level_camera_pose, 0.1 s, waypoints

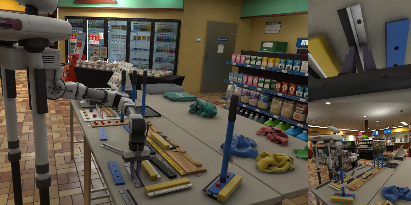R -47 564 969, 0 100 0, -93 0 -35, 14. Base. Camera 583, 2 24 97, 100 -6 0
R488641492500600500407500465014 B500500500

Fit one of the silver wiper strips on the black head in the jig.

R488641492499600500407499464000 B500501500
